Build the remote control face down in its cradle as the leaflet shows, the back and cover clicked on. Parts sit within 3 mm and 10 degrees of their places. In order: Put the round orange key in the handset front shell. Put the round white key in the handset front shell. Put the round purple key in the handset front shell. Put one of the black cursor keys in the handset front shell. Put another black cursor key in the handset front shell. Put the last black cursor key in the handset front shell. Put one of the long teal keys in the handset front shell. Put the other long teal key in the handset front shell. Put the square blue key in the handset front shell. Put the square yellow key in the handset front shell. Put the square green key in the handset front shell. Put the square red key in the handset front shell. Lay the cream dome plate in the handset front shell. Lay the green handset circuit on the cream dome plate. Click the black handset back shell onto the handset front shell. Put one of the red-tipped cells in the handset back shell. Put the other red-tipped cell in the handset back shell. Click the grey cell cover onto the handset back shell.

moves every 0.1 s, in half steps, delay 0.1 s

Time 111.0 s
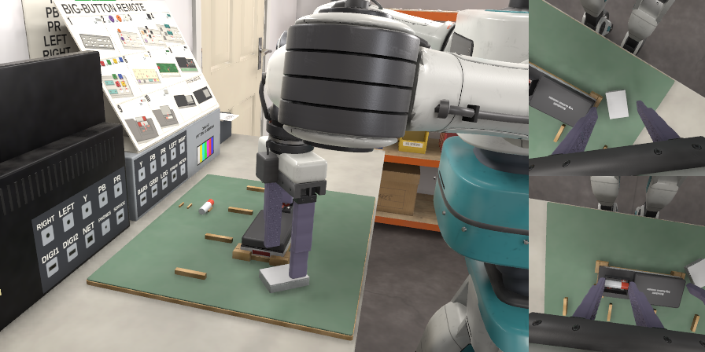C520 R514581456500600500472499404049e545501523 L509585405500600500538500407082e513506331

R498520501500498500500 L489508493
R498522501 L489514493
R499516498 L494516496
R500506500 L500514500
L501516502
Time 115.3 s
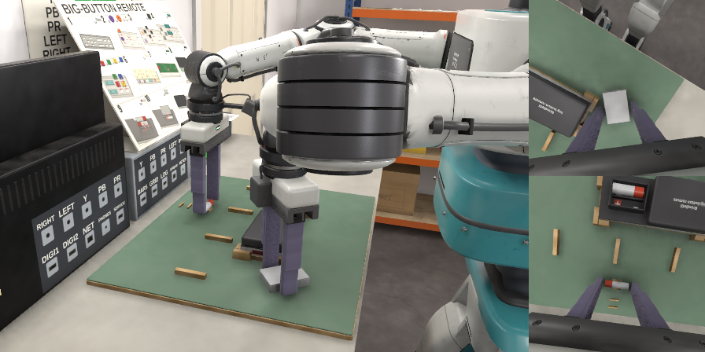C520 R473592466500600500472500404059e536514507 L508594404500600500538500407057e512511331

R500500500
hold
R500496500
R500480500
R504462499500500500495
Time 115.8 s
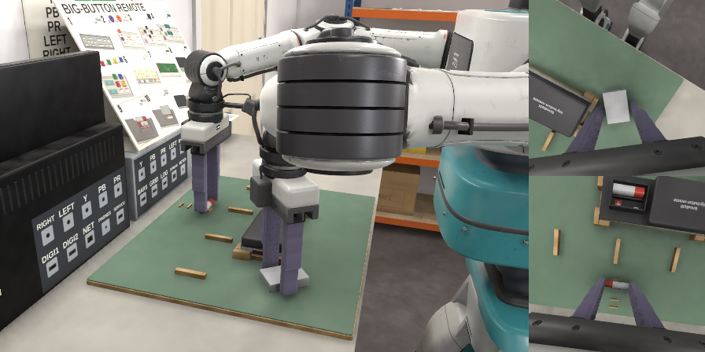C520 R473591466500600500472499404049e536513507 L508594404500600500538500407057e512511331

R518450496
R539446490
R575464483e520460544
R609488477
R623500474
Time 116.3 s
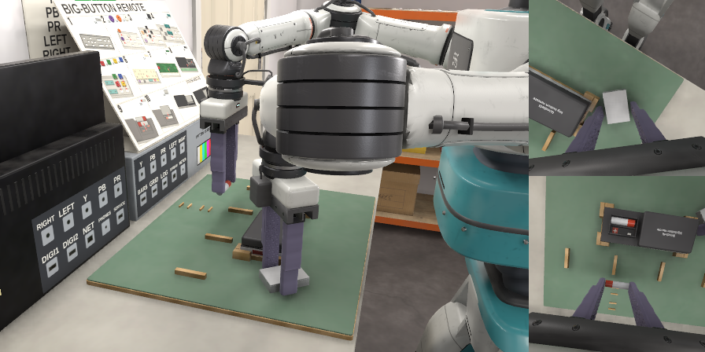C520 R489581462499600500472499404049e541504517 L508594404500600500538500407057e512510331

R619502476
R591504480
R557506486
R525506493
R508502499
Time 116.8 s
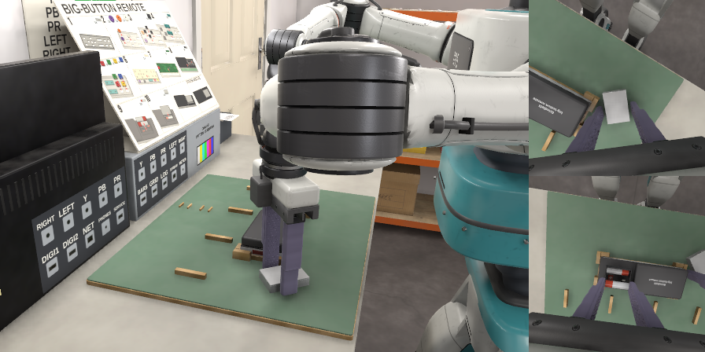C520 R509581457499600500472499404049e544501523 L508594404500600500538500407057e512510331

hold
hold
R497512499500498500500
R497522499
R500520500
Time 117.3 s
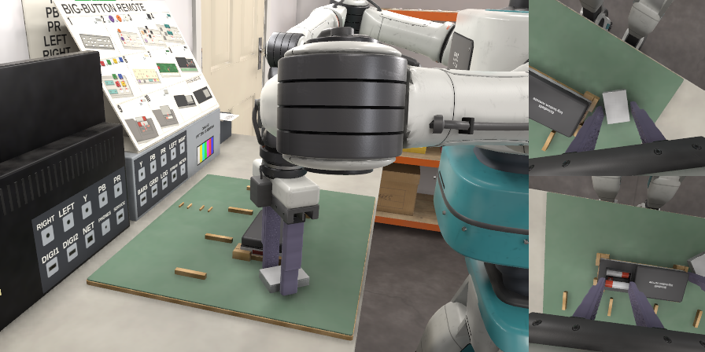C520 R509583457500600500473500404049e544502523 L508594404500600500538500407057e512510331

R500512500
R500506500
hold
hold
R500500500500500500510 L500500500500500500478
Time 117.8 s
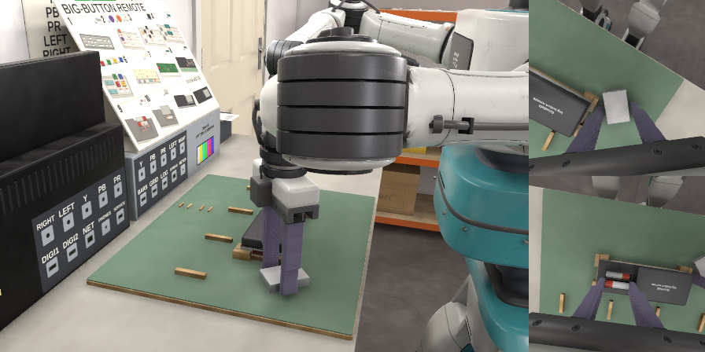C520 R509585457500600500473500404049e544504523 L508594404500600500538500407057e512510331

R500500500500500500507
hold
hold
R500498500 L500496500
R500488500 L500476500
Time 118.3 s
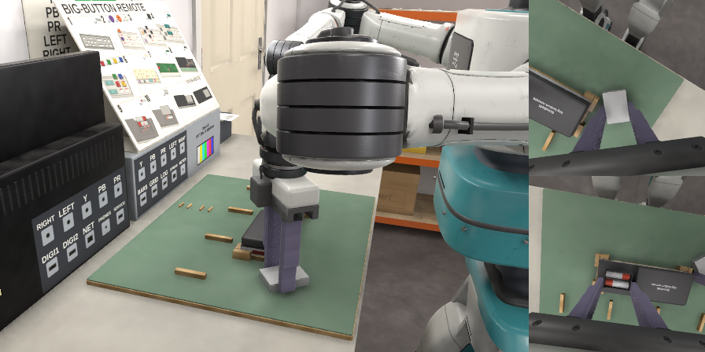C520 R509585457500600500473500404056e544504523 L508594404500600500538500407044e512510331

R501478502500502500500 L501454502e505472496
R500478517500514500500 L500444513500494500500
R498482537500532500500 L500446530500486500500
R497478569500562500500 L502464559500470500500
R497472597500590500500e550476563 L503484584500456500500
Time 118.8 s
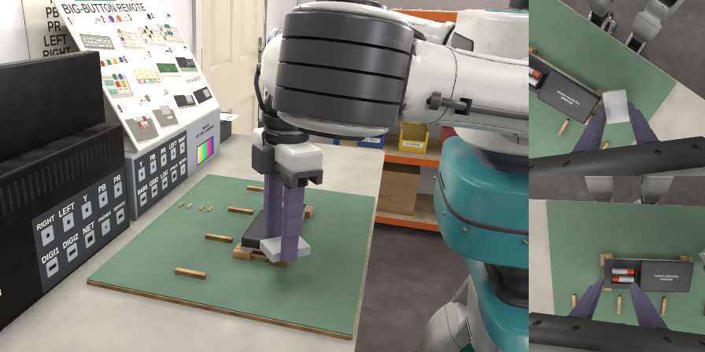C520 R509580463500600500456499410056e546501526 L508582409500600500545500411044e512505333

R495468610500602500500e560474565 L504496599500450500500
R496468606500598500500 L504498605500448500500
R499476579501572497500 L503500607501446502500e481490605
R499484549501544497500 L502500606501446502500e489492604
R499492522502522499500 L503500601503448501500e497496597
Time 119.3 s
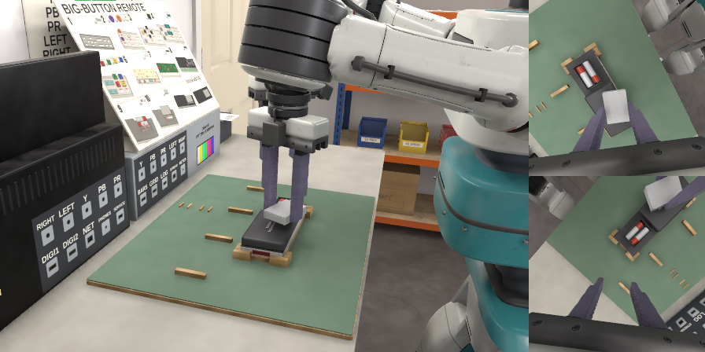C520 R509573488500600499405500469056e561497541 L510581436500600499582499442044e505501360

R500498506 L504502592503452501500
L501510568503464501500
L500516540503478501500
L499512515
L499504504500498500500
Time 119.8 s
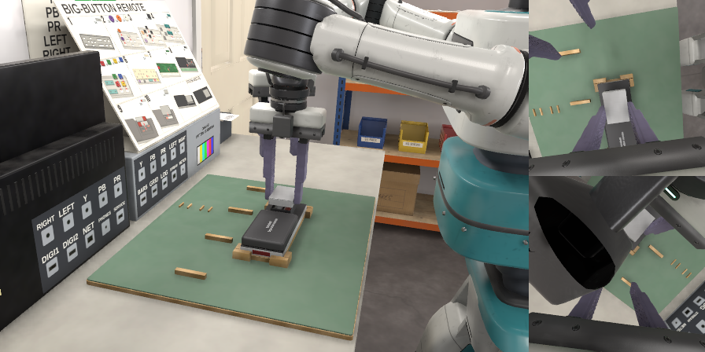C520 R509572490500600500403500475056e563496542 L511583455500600500596500472044e506502380

hold
hold
L500512500
L500524500500498500500
L500524500
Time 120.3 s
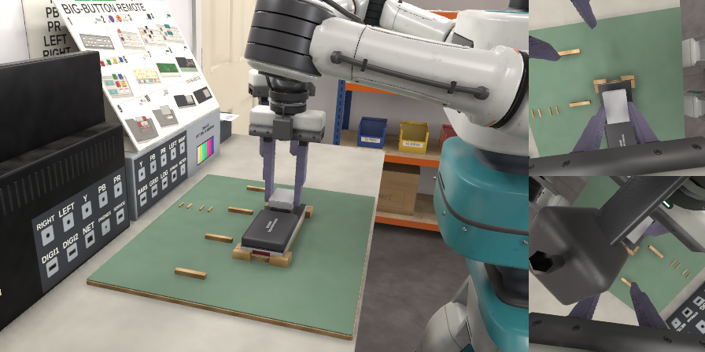C520 R509572490500600500403500475056e563496542 L511586455500600500596500473044e506504382

L500518500
hold
L500504500
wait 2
L500510500
L500518500
L500524500
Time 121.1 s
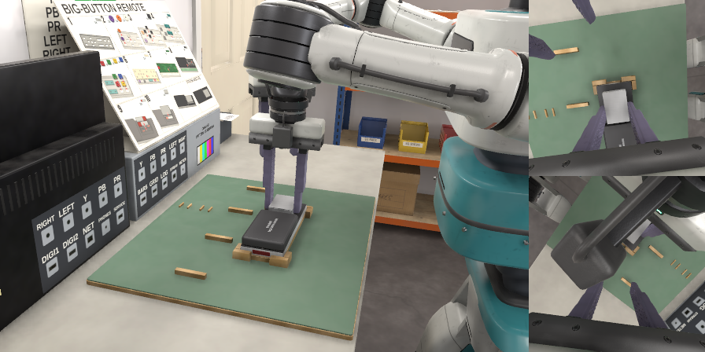C520 R509572489500600500403500475056e563496542 L511587455500600500596500473044e505506381

L500528500
L500532500
L500532500
L500534500
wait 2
L500518500e501498502
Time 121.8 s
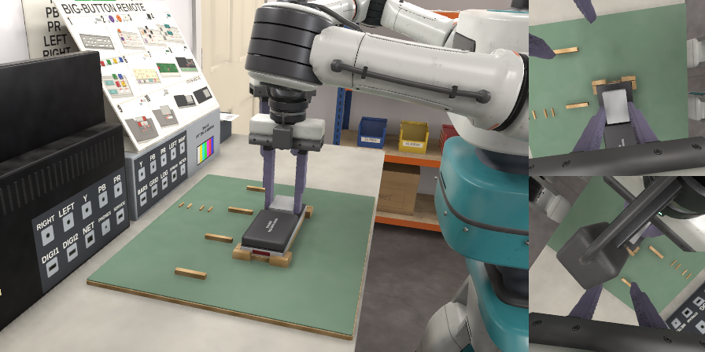C520 R509572489500600500403500475056e563496542 L511588455500600500596500473044e505506381

L500504500
L500496500
L500492500
hold
R500500500
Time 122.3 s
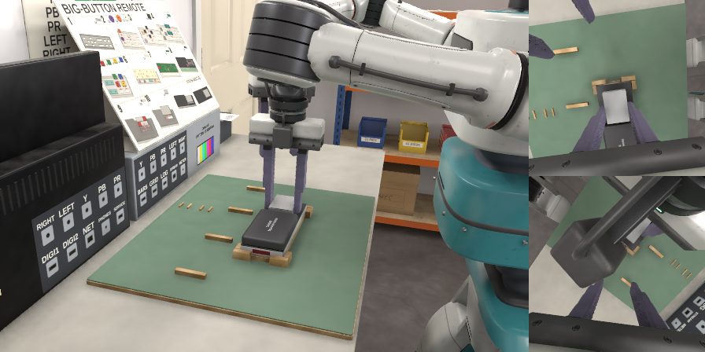C520 R509572490500600500403500475056e563496542 L511587455500600500596500473044e506505382

hold
hold
L500502500
L500508500
hold
hold
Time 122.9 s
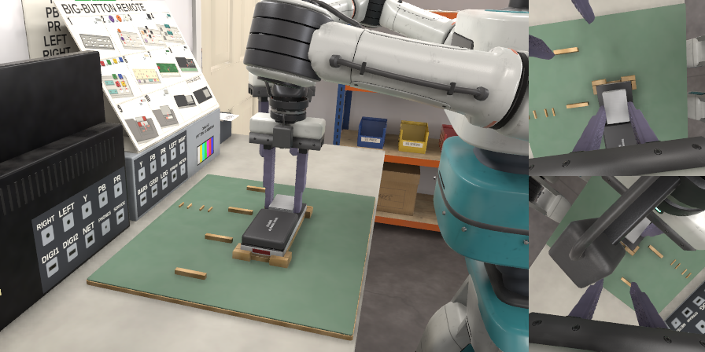C520 R509572490500600500403500475056e563496542 L511588455500600500596500473044e506505382

hold
hold
L500502500
hold
hold
L500502500500500500526
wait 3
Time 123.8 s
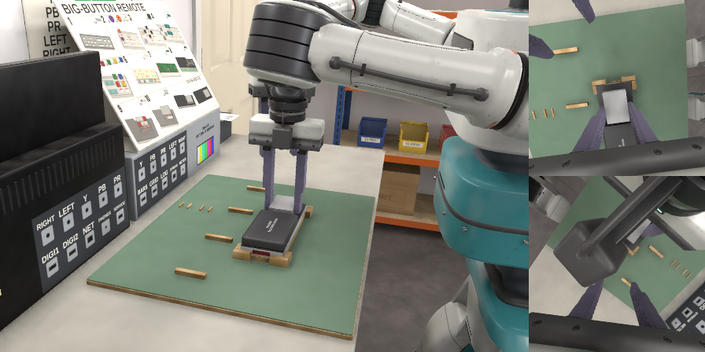C520 R509572490500600500403500475056e563496542 L511588455501600500596500473059e505505381

hold
hold
L500488500
L501466502
L500460494
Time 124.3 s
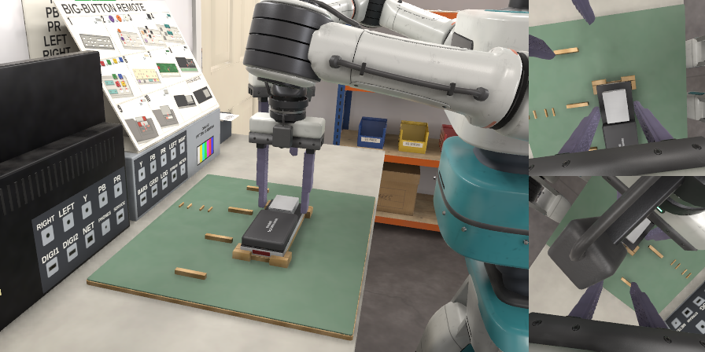C520 R509572490500600500403500475056e563496542 L511586455501600500596500473070e506505381

L499470479
L497472456
L495462427e502470429
L492452409
L493448405
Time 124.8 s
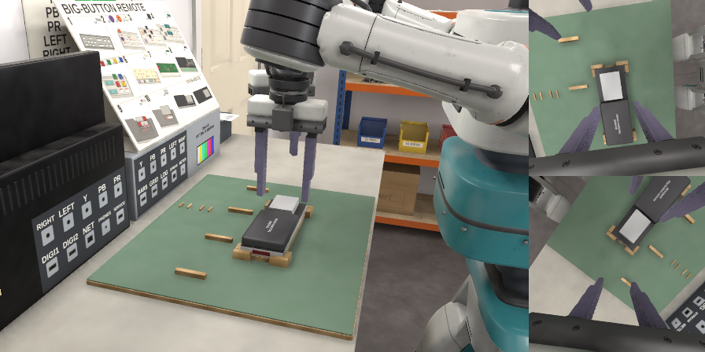C520 R509572490500600500403500475056e563496542 L510576443500600501596500473070e505499371

L494456419
L497472446
L498486471
L498494490
hold
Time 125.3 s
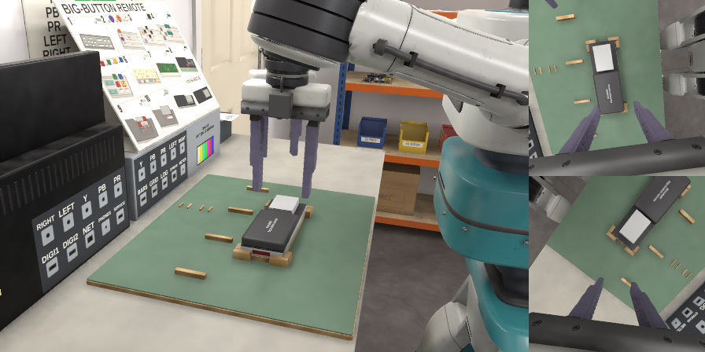C520 R509572490500600500403500475056e563496542 L508567427500600501596500473070e508495352

hold
hold
hold
hold
hold
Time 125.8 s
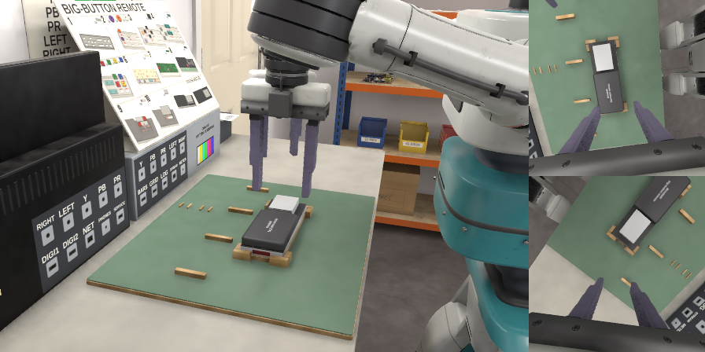C520 R509572490500600500403500475056e563496542 L508567427500600500596500473070e508495352

hold
hold
hold
hold
hold
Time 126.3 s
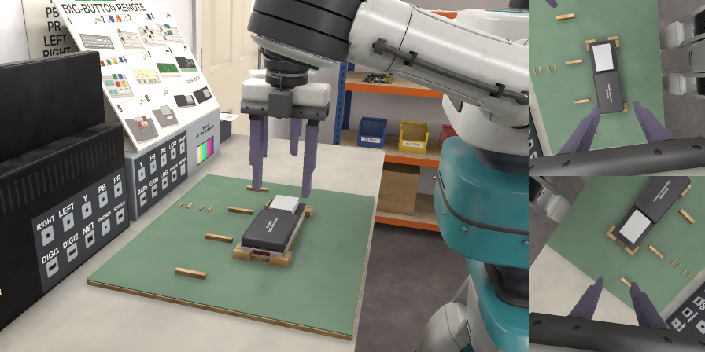C520 R509572490500600500403500475056e563496542 L508567427500600500596500473070e508495352

done
